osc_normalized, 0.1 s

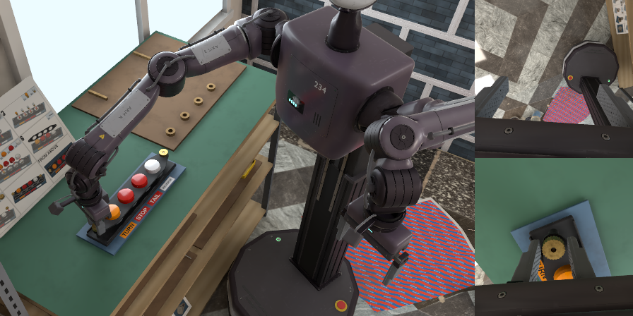R 645 -211 72, 0 0 -100, 11 -99 0, 33. L 340 383 409, 0 0 -100, 0 -100 0, 110. Base. Camera 889 632 1247, -44 -51 -74, -79 61 5

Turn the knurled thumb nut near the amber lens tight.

[-0.004, 0.000, 0.001, -0.003, 0.005, 0.333, 0.40, 0.000, 0.000, 0.000, 0.000, 0.000, 0.000, -1.00, 0.000, 0.000, 0.000]
